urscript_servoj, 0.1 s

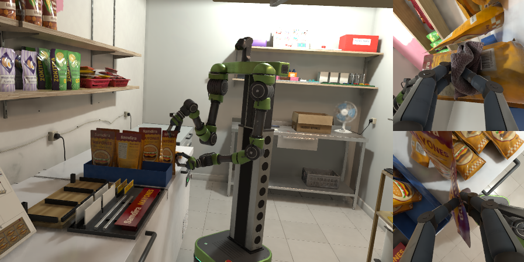R joints -22 7 134 -27 -101 168, 469 -176 1094, 7 -41 -91, -98 -17 0, 0, tips 0 -7 146, 12 8 148, -12 8 149. L joints -66 -5 81 -81 -53 64, 429 -176 944, 80 -51 32, 52 30 -80, 0, tips 0 11 145, 12 -8 148, -12 -6 147. Torso joints 680. Base. Camera 1457 1576 1477, -55 -82 -17, -83 55 6
servoj([-0.3925, 0.1190, 2.3451, -0.4791, -1.7625, 2.9327]) # right
rq_move(255) # right
set_thumb([0.000, -0.007, 0.146]) # right
set_index([0.012, 0.008, 0.148]) # right
set_middle([-0.012, 0.008, 0.149]) # right
servoj([-1.1570, -0.0788, 1.4114, -1.4137, -0.9175, 1.1162]) # left
rq_move(255) # left
set_thumb([0.000, 0.011, 0.145]) # left
set_index([0.012, -0.008, 0.148]) # left
set_middle([-0.012, -0.006, 0.147]) # left
set_torso([0.680])
set_base([0.000, 0.000, 0.0000])

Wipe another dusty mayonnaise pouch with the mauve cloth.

servoj([-0.3919, 0.1196, 2.3460, -0.4787, -1.7636, 2.9313]) # right
set_thumb([0.000, 0.014, 0.135]) # right
set_index([0.012, -0.010, 0.140]) # right
set_middle([-0.012, -0.011, 0.139]) # right
servoj([-1.1422, -0.0924, 1.5984, -1.2867, -0.9495, 0.9032]) # left
set_thumb([0.000, -0.010, 0.134]) # left
set_index([0.012, 0.013, 0.137]) # left
set_middle([-0.012, 0.013, 0.138]) # left
set_base([0.000, 0.000, 0.0001])
